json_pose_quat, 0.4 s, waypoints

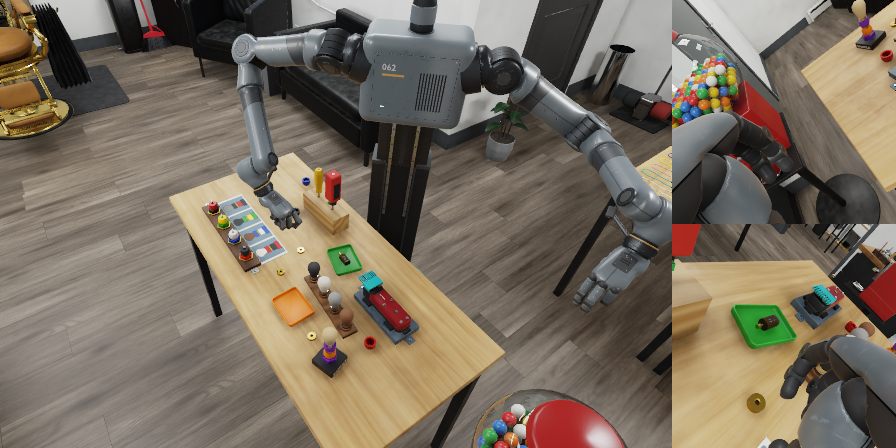R 251 -351 94, -1 0 -100, 44 90 0, 21, tips 17 20 107, 26 72 109, 6 44 74, -13 40 66. L 517 470 284, 0 0 -100, -77 64 0, 58, tips 17 -10 124, 27 -84 125, 6 -85 125, -13 -40 66. Base. Camera 1205 -7 1064, -71 -13 -69, -19 98 1
{"right": {"position": [0.251, -0.351, 0.094], "rotation": [0.005, -0.228, -0.974, 0.000], "gripper": 0.021, "thumb": [0.017, 0.020, 0.107], "index": [0.026, 0.072, 0.109], "middle": [0.006, 0.044, 0.074], "ring": [-0.013, 0.040, 0.066]}, "left": {"position": [0.517, 0.470, 0.284], "rotation": [0.000, 0.425, -0.905, 0.001], "gripper": 0.058, "thumb": [0.017, -0.010, 0.124], "index": [0.027, -0.084, 0.125], "middle": [0.006, -0.085, 0.125], "ring": [-0.013, -0.040, 0.066]}, "base": [0.000, 0.000, 0.000]}

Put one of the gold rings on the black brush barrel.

{"right": {"position": [0.269, -0.297, 0.031], "rotation": [0.005, -0.144, -0.990, -0.002], "gripper": 0.023, "thumb": [0.017, 0.019, 0.108], "index": [0.026, 0.073, 0.109], "middle": [0.006, 0.044, 0.075], "ring": [-0.013, 0.040, 0.067]}}
